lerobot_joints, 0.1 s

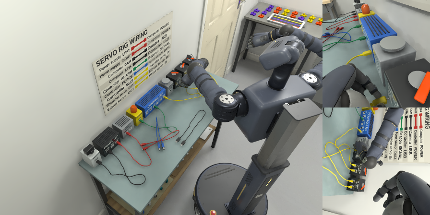R joints 95 73 -73 122 97 -54 -49, 507 -220 342, 67 -4 -74, 6 100 0, 17, tips 15 25 124, 15 69 125, 6 43 74, -10 40 66, -22 39 60. L joints 86 1 -125 48 -97 98 4, 632 188 44, 36 30 -88, 59 -81 -3, 2, tips 15 -35 123, 16 -58 125, 7 -45 62, -10 -44 55, -22 -42 51. Torso joints 704. Base. Camera -531 742 1172, 64 -23 -73, -33 -94 0
{"right_j1.pos": 94.6, "right_j2.pos": 72.9, "right_j3.pos": -72.9, "right_j4.pos": 122.2, "right_j5.pos": 96.7, "right_j6.pos": -54.2, "right_j7.pos": -48.8, "right_grip.pos": 17, "right_thumb_x.pos": 14.9, "right_thumb_y.pos": 24.5, "right_thumb_z.pos": 124.3, "right_index_x.pos": 15.3, "right_index_y.pos": 68.9, "right_index_z.pos": 125.5, "right_middle_x.pos": 6.1, "right_middle_y.pos": 43.5, "right_middle_z.pos": 74.4, "right_ring_x.pos": -10.1, "right_ring_y.pos": 40.0, "right_ring_z.pos": 65.8, "right_little_x.pos": -21.7, "right_little_y.pos": 39.1, "right_little_z.pos": 59.5, "left_j1.pos": 85.5, "left_j2.pos": 0.8, "left_j3.pos": -125.0, "left_j4.pos": 47.9, "left_j5.pos": -97.5, "left_j6.pos": 98.4, "left_j7.pos": 3.5, "left_grip.pos": 2, "left_thumb_x.pos": 15.4, "left_thumb_y.pos": -35.0, "left_thumb_z.pos": 123.4, "left_index_x.pos": 15.9, "left_index_y.pos": -57.8, "left_index_z.pos": 124.9, "left_middle_x.pos": 6.7, "left_middle_y.pos": -45.3, "left_middle_z.pos": 62.0, "left_ring_x.pos": -10.2, "left_ring_y.pos": -43.5, "left_ring_z.pos": 55.3, "left_little_x.pos": -22.0, "left_little_y.pos": -42.0, "left_little_z.pos": 50.6, "t1.pos": 704.4, "forward.pos": 0.0, "left.pos": 0.0, "turn_left.pos": 0.0}

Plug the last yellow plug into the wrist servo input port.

{"right_j1.pos": 94.6, "right_j2.pos": 72.7, "right_j3.pos": -72.9, "right_j4.pos": 122.0, "right_j5.pos": 96.6, "right_j6.pos": -54.2, "right_j7.pos": -48.7, "right_grip.pos": 17, "right_thumb_x.pos": 15.0, "right_thumb_y.pos": 24.6, "right_thumb_z.pos": 124.3, "right_index_x.pos": 15.4, "right_index_y.pos": 68.4, "right_index_z.pos": 125.6, "right_middle_x.pos": 6.0, "right_middle_y.pos": 43.6, "right_middle_z.pos": 74.5, "right_ring_x.pos": -10.1, "right_ring_y.pos": 40.0, "right_ring_z.pos": 65.8, "right_little_x.pos": -21.4, "right_little_y.pos": 39.2, "right_little_z.pos": 59.5, "left_j1.pos": 84.3, "left_j2.pos": -0.5, "left_j3.pos": -124.9, "left_j4.pos": 42.8, "left_j5.pos": -97.1, "left_j6.pos": 98.7, "left_j7.pos": 1.6, "left_grip.pos": 0, "left_thumb_x.pos": 17.8, "left_thumb_y.pos": -53.6, "left_thumb_z.pos": 116.4, "left_index_x.pos": 19.4, "left_index_y.pos": -38.4, "left_index_z.pos": 116.9, "left_middle_x.pos": 6.6, "left_middle_y.pos": -45.3, "left_middle_z.pos": 62.8, "left_ring_x.pos": -10.3, "left_ring_y.pos": -43.8, "left_ring_z.pos": 54.9, "left_little_x.pos": -21.4, "left_little_y.pos": -41.5, "left_little_z.pos": 51.0, "t1.pos": 704.4, "forward.pos": 0.1, "left.pos": 0.0, "turn_left.pos": 0.0}
